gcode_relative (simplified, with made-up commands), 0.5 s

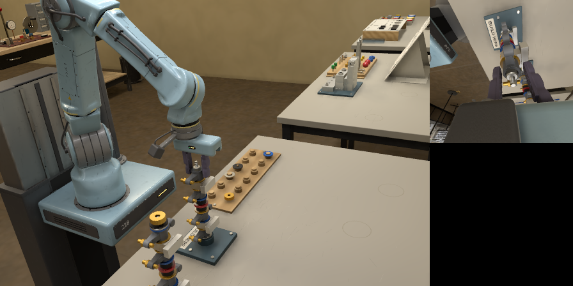R 434 -39 219, 0 0 -100, 100 -1 0, 35. Base. Camera 911 -698 666, -47 77 -43, 87 49 -9

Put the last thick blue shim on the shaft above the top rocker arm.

G91 G1 X-0.7 Y6.6 Z36.0
